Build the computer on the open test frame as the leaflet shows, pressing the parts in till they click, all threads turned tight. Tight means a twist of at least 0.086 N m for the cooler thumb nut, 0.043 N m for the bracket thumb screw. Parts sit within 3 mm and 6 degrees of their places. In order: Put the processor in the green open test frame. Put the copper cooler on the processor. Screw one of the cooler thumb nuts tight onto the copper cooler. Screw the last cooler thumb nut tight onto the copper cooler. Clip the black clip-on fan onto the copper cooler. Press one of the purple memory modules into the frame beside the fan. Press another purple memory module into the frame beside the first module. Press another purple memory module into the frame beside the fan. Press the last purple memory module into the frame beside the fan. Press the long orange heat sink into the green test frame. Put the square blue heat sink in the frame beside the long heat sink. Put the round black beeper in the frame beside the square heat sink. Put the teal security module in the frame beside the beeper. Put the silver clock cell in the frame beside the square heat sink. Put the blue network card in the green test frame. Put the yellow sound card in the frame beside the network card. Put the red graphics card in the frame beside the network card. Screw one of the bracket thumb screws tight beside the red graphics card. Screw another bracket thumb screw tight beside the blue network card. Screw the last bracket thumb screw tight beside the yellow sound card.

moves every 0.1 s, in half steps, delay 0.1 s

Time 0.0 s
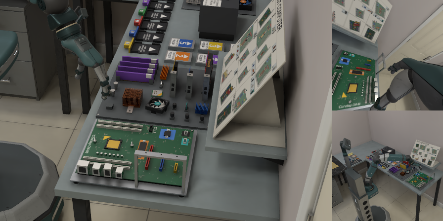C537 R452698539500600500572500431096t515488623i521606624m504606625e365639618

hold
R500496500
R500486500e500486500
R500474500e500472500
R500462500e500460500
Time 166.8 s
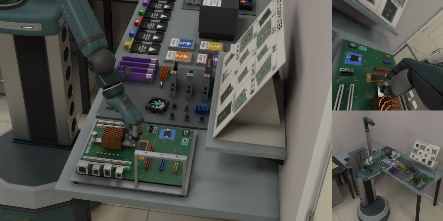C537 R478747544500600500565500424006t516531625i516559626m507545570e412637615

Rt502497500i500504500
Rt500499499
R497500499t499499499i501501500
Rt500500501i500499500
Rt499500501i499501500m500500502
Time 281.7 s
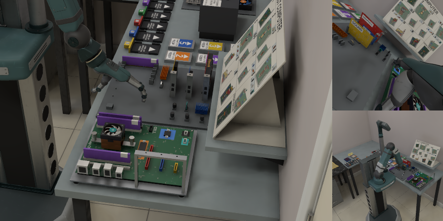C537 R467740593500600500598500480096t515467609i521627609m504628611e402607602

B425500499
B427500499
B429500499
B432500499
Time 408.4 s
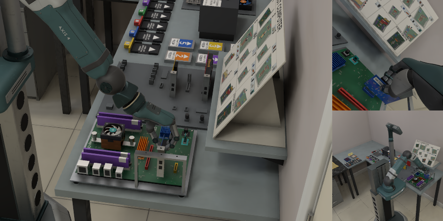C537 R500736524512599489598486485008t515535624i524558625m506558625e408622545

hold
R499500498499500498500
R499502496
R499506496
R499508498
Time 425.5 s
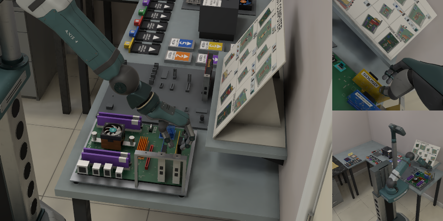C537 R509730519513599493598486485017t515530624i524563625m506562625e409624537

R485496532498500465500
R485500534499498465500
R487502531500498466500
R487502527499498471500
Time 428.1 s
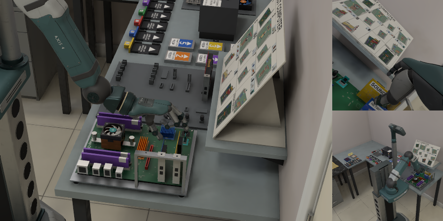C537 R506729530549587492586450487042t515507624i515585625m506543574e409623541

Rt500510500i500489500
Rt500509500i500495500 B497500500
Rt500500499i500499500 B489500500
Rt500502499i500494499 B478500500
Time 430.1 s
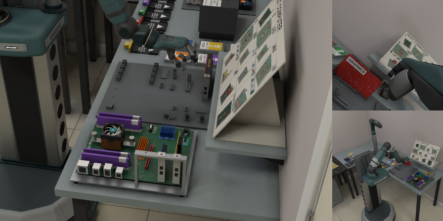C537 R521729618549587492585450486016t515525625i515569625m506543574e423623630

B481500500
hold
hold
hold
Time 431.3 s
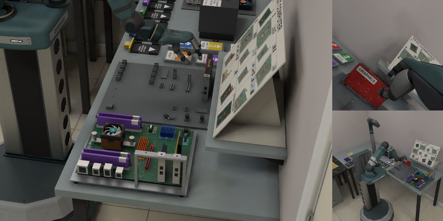C537 R528732628550587493586450487016t515525625i515569625m506543574e429628639

R547532515
R531526505
R519520500500500500500
R514518498
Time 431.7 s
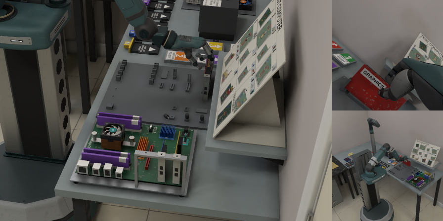C537 R536738631550587495586450487016t515525624i515569625m506543574e433635640

R508512499
hold
hold
hold
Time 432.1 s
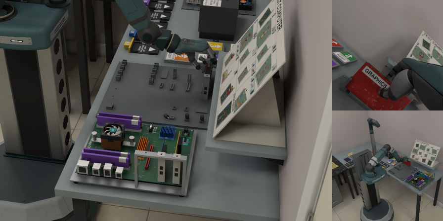C537 R538740631550587495586450487016t515525624i515569625m506543574e435637640

Rt500506500i500495500
R499500498
Rt500506500i500494500
Rt500500499i500494500
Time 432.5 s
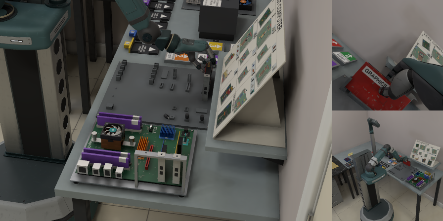C537 R538740631550587495586450487011t515528625i515565626m506543574e435637640

Rt500502499i500497499
Rt500508498i501493498m500500499
Rt501514497i502490497m500500497
Rt501515496i502489496
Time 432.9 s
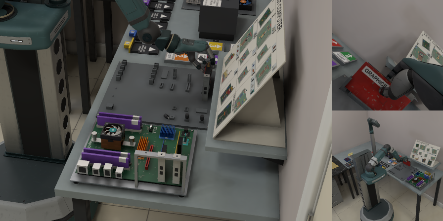C537 R538740631550587495586450487008t515529624i515562625m506543573e435637640

Ri502488496m500500497
Rt501514496m500500497
Rm500500497
Rm500500497
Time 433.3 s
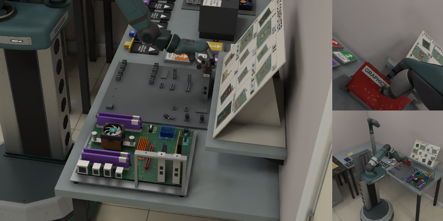C537 R538740631549587495586450487008t515530624i516562625m506544570e435637640

hold
Rm500500497
hold
R500496500m500500497
R500488500
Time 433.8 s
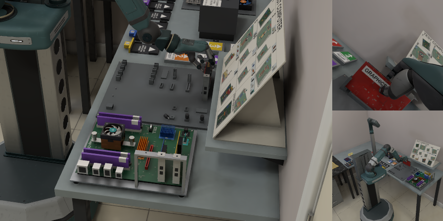C537 R538740631549587495586450487008t515530624i516562625m506544566e435637640

R497478499
R489474493501502502500m500501498
R475476489502502506500
R453472492501502508500
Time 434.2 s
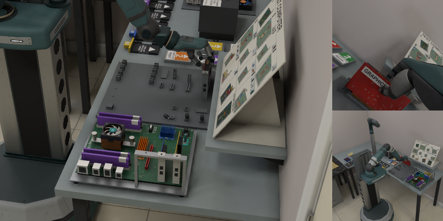C537 R536737630548588495586452486007t515530624i516561625m507544563e433635639

R431464501500500513500
R413458511500500515500
R402456514501498516500
R396458516499498517500
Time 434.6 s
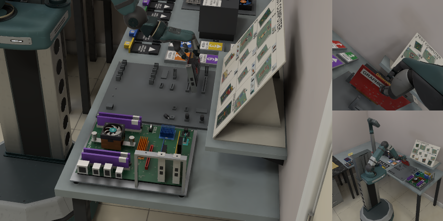C537 R519729631539592495591460486006t515531624i516560625m507545562e422619640

R398462516498496520500
R406466515498496520500
R420472513499498515500
R442480510499498511500
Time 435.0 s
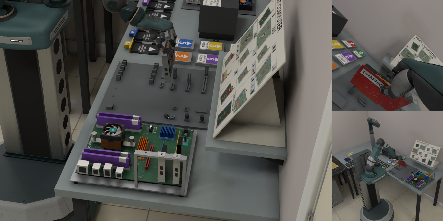C537 R501723633529595495595470488006t515531624i516560625m507545562e411609642

R460486506501498508500
R480492504
hold
R500498500501500502500
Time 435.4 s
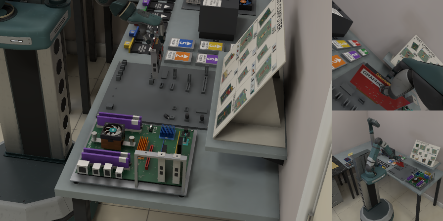C537 R494720634525597495596474489006t515531624i516560625m507545562e404604643

hold
hold
hold
B505500500
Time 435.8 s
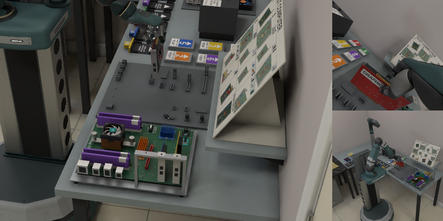C537 R494720634524597495596475488006t515531624i516560625m507545562e404604643

B515500500
B526500500
B536500500
Rt502513496 B545500500
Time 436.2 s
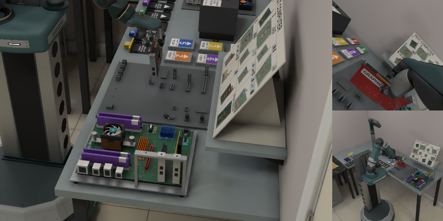C537 R493720625524597495596475488006t515531624i516560625m507545562e402604634

B554500500
B561500500
B565500500
B569500500
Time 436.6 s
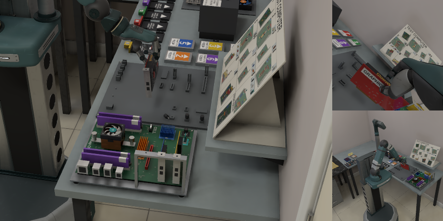C537 R489720604524597495596475488006t516532624i516560625m507545562e399604617

B571500500
B571500500
B570500500
B567500500
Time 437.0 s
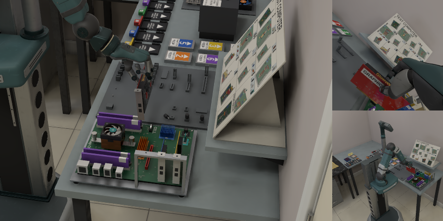C537 R484720572524597495596475488006t516532624i516560625m507545562e393604581

B561500500
B554500500
B547500500
B538500500
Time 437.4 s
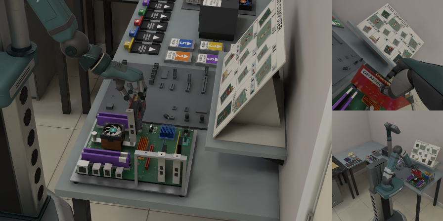C537 R480720549524597495596475488006t516532624i516560625m507545562e389604558

B528500500
B517500500
hold
hold
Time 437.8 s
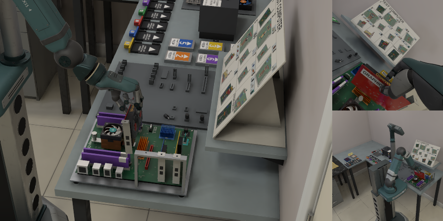C537 R478720541524597495596475488006t516532624i516560625m507545562e388604550

hold
hold
hold
hold
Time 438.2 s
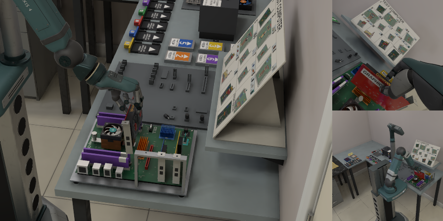C537 R478720541524597495596475488006t516532624i516560625m507545562e388604550

R502496499
R517486486499502504500
R537474471501504508500
R558460458499504511500
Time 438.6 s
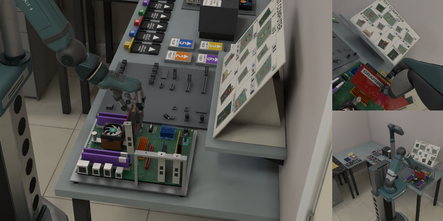C537 R481719539522597495597477488006t516532624i516560625m507545562e388604550

R566460452500504513500
R550496461499504509500
R525542479499502504500
R506568492
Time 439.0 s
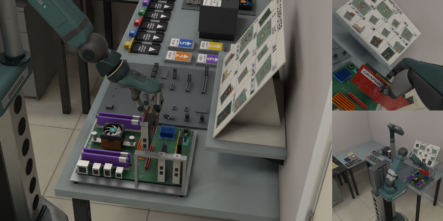C537 R492716532515599494598484485006t516532624i516560625m507545562e391606547

R501568497
R497552499
R497534497
R497514497
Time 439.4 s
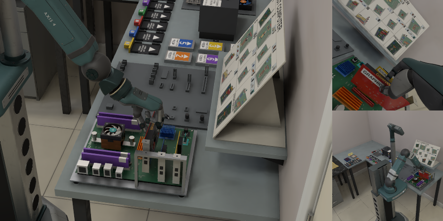C537 R492729531515599494598484485006t516532624i516560625m507545562e400614545

hold
hold
R500500500
R499502498498498501500
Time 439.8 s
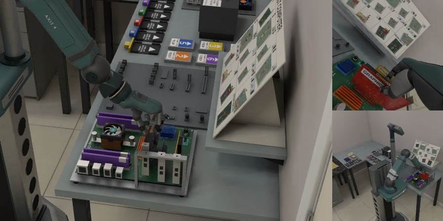C537 R492730530515599494598484485006t516532624i516560625m507545562e401614545

R499504498
R498504501
R498504501
R500504500
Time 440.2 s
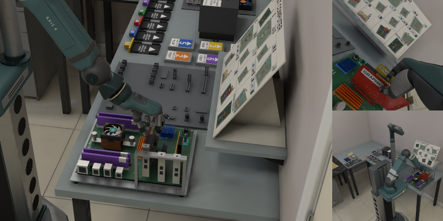C537 R492731530515599493598484486006t516532624i516560625m507545562e401615545

R500502500
R499502503
R499500504
hold
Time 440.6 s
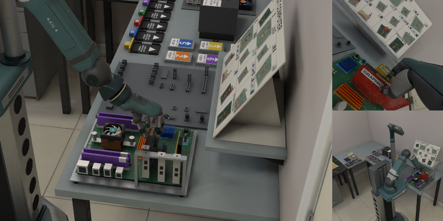C537 R492733530515599493598485486006t516532624i516560625m507545562e402615545

R501496504
R499498504
R499500503
R498502501
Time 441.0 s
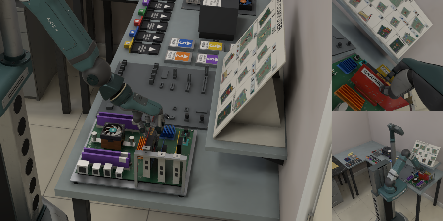C537 R492732531515599493598484486006t515532624i516560625m507545562e402615545

hold
R498502501
hold
Rt503512497
Rt504516495i502486495m500500501
R499506498t505527489i505476489
R499512496501502502500t506535483i507468483
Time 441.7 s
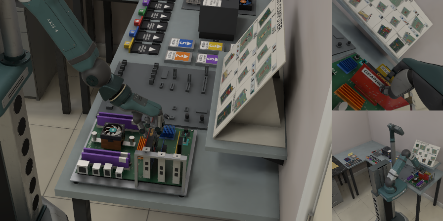C537 R492733531515599493598484486005t515532624i516560625m507545563e402615545

R497516497t506535483
R498516501i507467483
R498520501
R498526501
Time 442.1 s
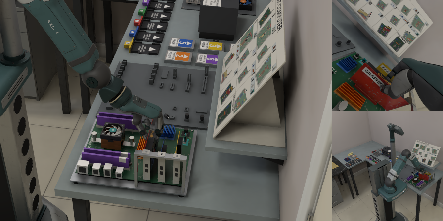C537 R492734530515599494598484485004t515534623i516560624m507545563e403616545

R498530501
R498534501t504533484i507466482m500500499
R498534501
hold
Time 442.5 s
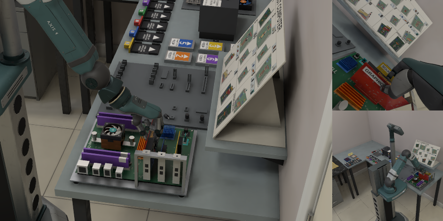C537 R492734530516599493598484485003t515535623i516561625m507545563e404617544

hold
hold
R501520502t503525489i505473488
R501510502t501509497i502490497
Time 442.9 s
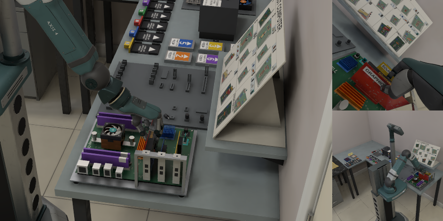C537 R492734530515599493598484485003t515535623i516561625m507545562e404617544

R503504501t500499500i500501500
R501500502t500498500i500503500
R501498502t500496500i500505500
R501496502
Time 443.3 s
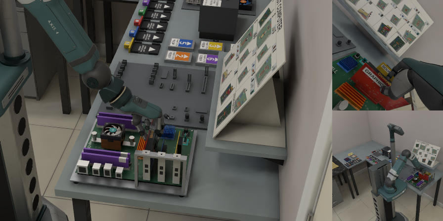C537 R492734530514599494598485485008t514531623i516563625m507545562e403616545

R500480500i500501500
R494462502t500498500i499500500m500499503
R466454507497498499500t500497501i499501500m500499506
R441460512494494500500
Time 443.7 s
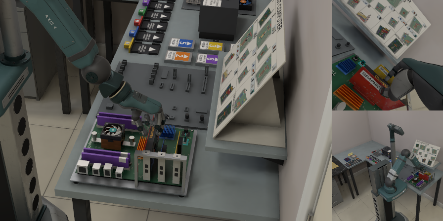C537 R491729531514599494598485485011t514529623i515566625m507544564e401614545

R445478513485486499500t501498501m500500504
R464496512479478498500i500501500
R480510510475474500500m500500502
R487516511475474500500m500500502
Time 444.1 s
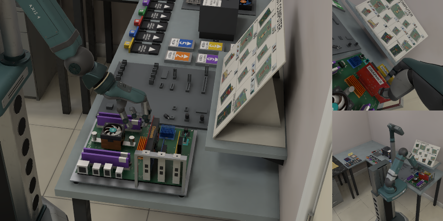C537 R481725533517597484598483499015t515526624i515568625m507543569e393607547

R489516512474474498500m500500502
R493518511474474498500m500500502
R493518511474476498500m500500502
R495518510474476498500m500500502
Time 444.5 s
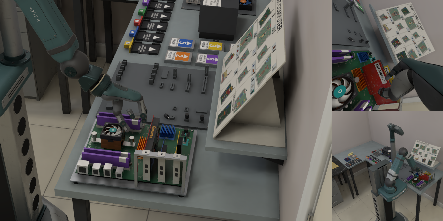C537 R480729534523592468596484523015t515526624i515568625m507543571e395609548

R494518508473476496500m499500502
R494520508472476496500m499500502
R495520510472476498500
R495520510472476498500m500501501
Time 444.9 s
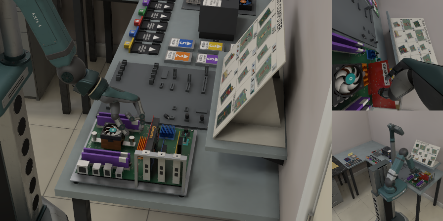C537 R479732535531585457591487540015t515526624i515568625m506543573e397610549

R492520509473478496500
R494520508473478496500
R494518508474480498500
R496516508478482497500
